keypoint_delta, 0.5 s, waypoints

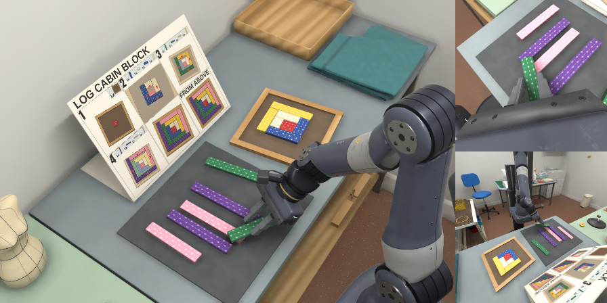R 40 1027 674, -60 78 -17, -41 -12 90, 26. Base. Camera 1083, -1 75 66, 100 2 0

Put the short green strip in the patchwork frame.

R523495541478495615522500571 B500500500
